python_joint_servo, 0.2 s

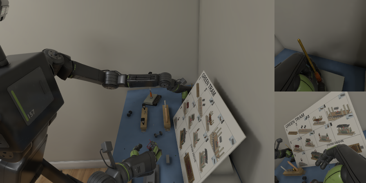R joints 39 46 -67 109 -141 12 -88, 462 -8 130, -5 94 -35, 100 5 0, 30, tips 15 24 124, 24 69 125, 6 69 126, -10 40 66, -21 39 59. L joints 42 34 -31 59 21 -51 69, 667 408 24, 31 -23 -92, -66 -75 -3, 6, tips 18 -32 106, 18 -60 109, 7 -45 63, -10 -43 56, -22 -41 51. Torso joints 461. Base. Camera 571 -480 635, -20 85 -49, 98 14 -14
right.servo_j([0.679, 0.807, -1.171, 1.896, -2.464, 0.201, -1.533])
right.gripper.move(0.030)
right.move_thumb(0.015, 0.024, 0.124)
right.move_index(0.024, 0.069, 0.125)
right.move_middle(0.006, 0.069, 0.126)
right.move_ring(-0.010, 0.040, 0.066)
right.move_little(-0.021, 0.039, 0.059)
left.servo_j([0.733, 0.601, -0.534, 1.029, 0.368, -0.884, 1.196])
left.gripper.move(0.006)
left.move_thumb(0.018, -0.032, 0.106)
left.move_index(0.018, -0.060, 0.109)
left.move_middle(0.007, -0.045, 0.063)
left.move_ring(-0.010, -0.043, 0.056)
left.move_little(-0.022, -0.041, 0.051)
torso.move(0.461)
base.move(0.000, 0.000, 0.000)

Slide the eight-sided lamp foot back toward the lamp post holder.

right.servo_j([0.678, 0.807, -1.169, 1.897, -2.465, 0.201, -1.532])
right.move_ring(-0.010, 0.040, 0.065)
left.servo_j([0.743, 0.626, -0.521, 1.091, 0.384, -0.946, 1.189])
left.gripper.move(0.015)
left.move_thumb(0.018, -0.027, 0.107)
left.move_index(0.017, -0.068, 0.108)
left.move_middle(0.007, -0.044, 0.067)
left.move_ring(-0.010, -0.043, 0.059)
left.move_little(-0.021, -0.039, 0.053)
base.move(0.000, 0.000, 0.001)
